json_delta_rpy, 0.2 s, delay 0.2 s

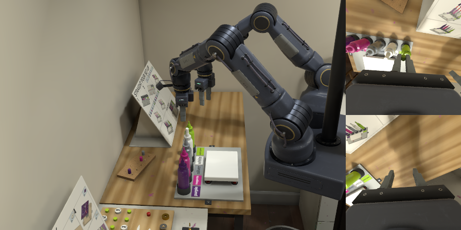R 541 -100 141, -1 0 -100, 0 -100 0, 52. L 508 155 186, 0 0 -100, 48 -88 0, 12. Base. Camera -229 1335 951, 49 -73 -48, -85 -53 -6

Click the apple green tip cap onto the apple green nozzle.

{"left": {"position": {"x": -1.6, "y": -2.5, "z": -2.9}, "rotation": {"roll": -0.1, "pitch": 0.3, "yaw": -0.1}, "grip": 0.00}}
